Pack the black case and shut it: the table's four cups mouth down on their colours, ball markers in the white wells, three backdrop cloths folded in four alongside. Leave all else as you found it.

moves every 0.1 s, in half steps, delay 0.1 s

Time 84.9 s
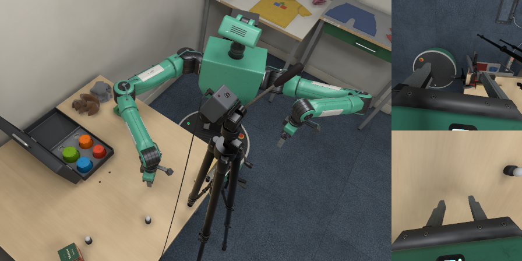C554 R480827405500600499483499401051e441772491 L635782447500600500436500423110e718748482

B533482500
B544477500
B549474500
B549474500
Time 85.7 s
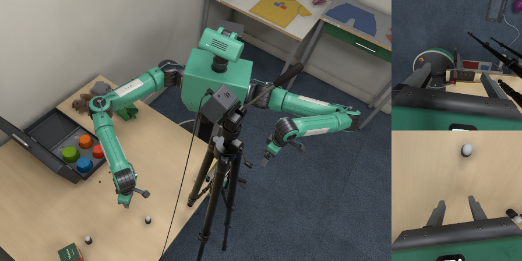C554 R456828377500600500483500401051e418771463 L611783419500600500436501423110e695748455

hold
hold
R500498500
hold
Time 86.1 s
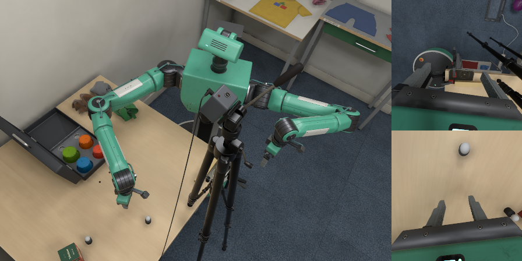C554 R456827378500600500483500401051e418771463 L612782419500600500436500423110e695748455

hold
hold
hold
hold
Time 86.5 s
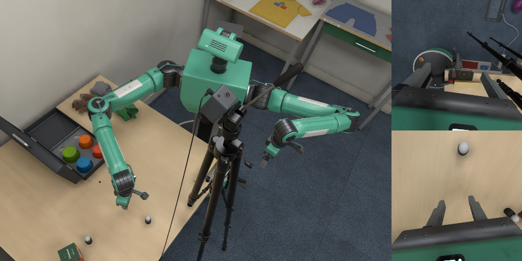C554 R456827377500600500483500401051e418772463 L611783419500600500436500423110e695748455

hold
R512504495500506500500
R526510486500514500500
R543516478500522500500
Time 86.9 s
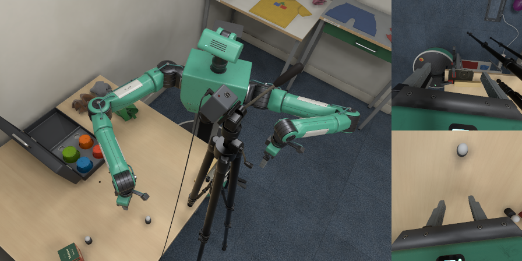C554 R458829376500600500478500402051e420772461 L611783419500600500436500423110e695748455

R552518474500526500497
R555520470500528500500
R555520470498528500500
R555522470498530500500
